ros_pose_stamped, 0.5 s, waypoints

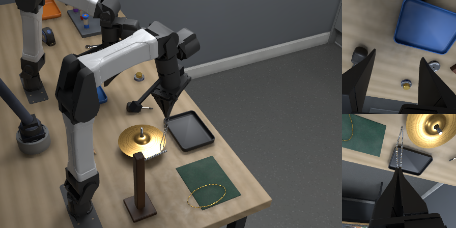R 347 -242 198, 23 6 -97, -50 86 -6, 1. L 268 112 108, -1 0 -100, -7 100 0, 75. Camera -54 -1042 986, 35 67 -66, 90 -43 3
right_pose: {position: {x: 0.3474, y: -0.2421, z: 0.1981}, orientation: {x: -0.262, y: 0.958, z: -0.001, w: 0.118}}
right_gripper: {position: 0.0014}
left_pose: {position: {x: 0.2681, y: 0.1124, z: 0.1078}, orientation: {x: 0.037, y: -0.999, z: -0.001, w: 0.004}}
left_gripper: {position: 0.0750}

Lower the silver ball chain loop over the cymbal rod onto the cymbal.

right_pose: {position: {x: 0.3287, y: -0.2097, z: 0.1988}, orientation: {x: -0.251, y: 0.961, z: 0.016, w: 0.113}}
right_gripper: {position: 0.0000}
left_pose: {position: {x: 0.2681, y: 0.1122, z: 0.1079}, orientation: {x: 0.037, y: -0.999, z: -0.001, w: 0.004}}
